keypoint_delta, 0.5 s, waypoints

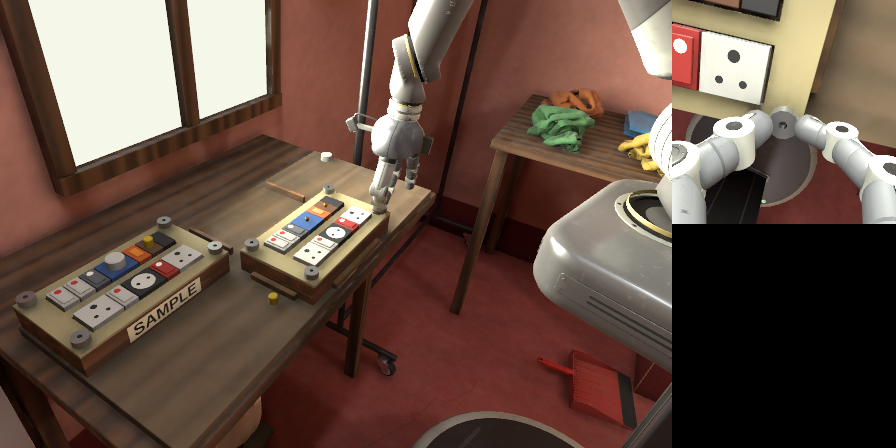R 126 472 784, -9 99 -5, 38 8 92, 16, tips 0 -21 176, 30 109 168, 0 18 177, -30 110 168. Camera 566, 4 57 82, 100 -7 0

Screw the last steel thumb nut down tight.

R500502499494501533507499467t500503499i500500500m500495499r500499500
